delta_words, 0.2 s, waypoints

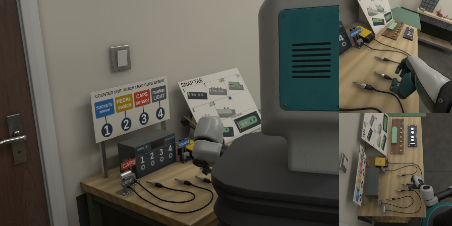R 99 497 1200, -26 93 27, 72 0 70, 5, tips 17 32 106, 18 62 107, 6 43 74, -10 40 66, -22 39 60. Base. Camera 540, -2 24 97, 100 7 0

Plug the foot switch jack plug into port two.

R left 2 down 11 away 4t500500500i500500500m500500501r500500501l500500500 B500500500
